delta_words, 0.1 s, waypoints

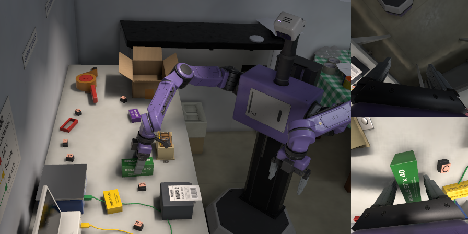R -82 1075 1214, -24 97 -4, 18 0 -98, 72. L 434 915 981, 0 100 0, 77 0 -64, 94. Base. Camera 1971, 4 57 82, 100 -7 0

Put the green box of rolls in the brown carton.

R down 9 L right 0
